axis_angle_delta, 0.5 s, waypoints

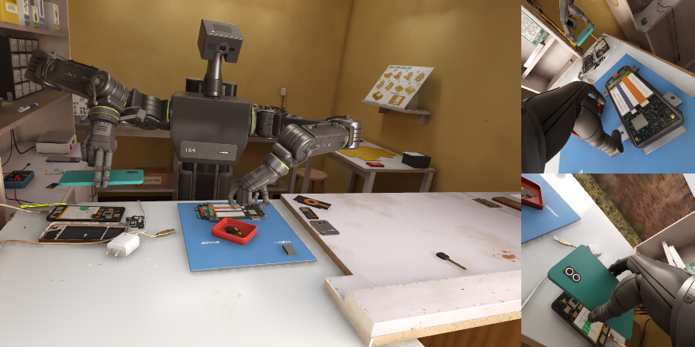R 518 -238 103, 2 -8 -100, 99 14 1, 72, tips 13 -2 105, 19 82 105, 5 82 106, -9 36 47, -19 35 43. L 521 91 37, 0 -1 -100, -18 98 -1, 34, tips 13 -7 94, 13 -71 94, 5 -36 62, -8 -34 55, -18 -33 48. Base. Camera 1260 -37 375, -93 19 -31, 16 98 12

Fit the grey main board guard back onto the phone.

right position: 0.0 0.0 0.0; gripper: 5.6; thumb: 0.1 3.5 -0.2; index: -0.1 -1.8 0.1; middle: 0.0 -1.7 -0.1; ring: 0.0 0.0 0.0; little: 0.1 -0.1 0.0
left position: 5.4 17.8 0.0; rotation: 0.44 0.19 -0.88 1.0; gripper: 3.4; thumb: 0.0 0.0 0.0; index: 0.0 0.0 0.0; middle: 0.0 0.0 0.0; ring: 0.0 0.0 0.1; little: 0.0 0.0 0.1
base: 0.0 0.0 0.0
